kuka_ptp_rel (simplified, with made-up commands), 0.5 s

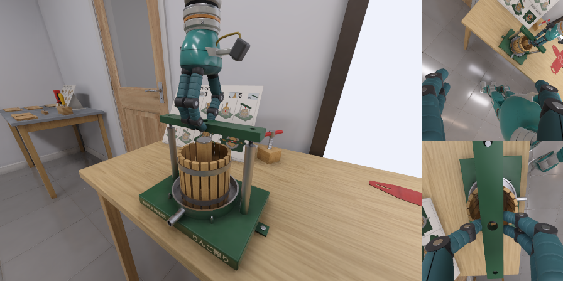R joints 101 23 -72 69 93 -93 -84, 495 43 206, 0 0 -100, -87 49 0, 26, tips 0 -22 145, 12 21 146, -12 21 146. L joints 90 134 -45 109 -40 96 -68, 251 413 485, 37 -30 -88, 3 -94 33, 126, tips 0 75 145, 12 -74 147, -12 -74 147. Torso joints 483. Base. Head 4 21. Camera 201 7 277, 93 7 -36, 8 -100 0

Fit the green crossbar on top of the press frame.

R: PTP_REL {A1 -1.02, A2 -0.23, A3 -0.36, A4 0.40, A5 -0.79, A6 0.82, A7 0.26}
R: GRIP(11.3)
